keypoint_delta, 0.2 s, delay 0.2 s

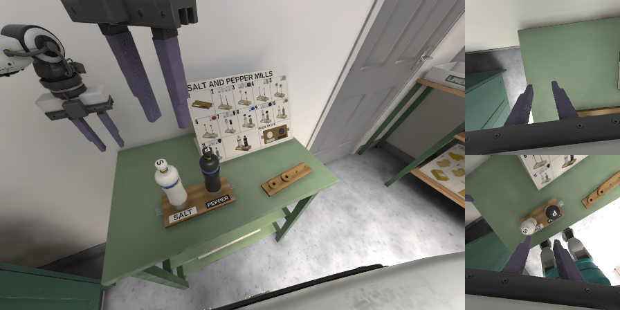R -107 141 225, -1 100 0, 95 1 -30, 47. L -380 329 360, 0 100 0, 91 0 41, 40. Base. Camera 470, 0 72 69, 100 0 0

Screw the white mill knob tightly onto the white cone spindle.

R502496500500500500500500500 L500500500500500500500500500 B500500500
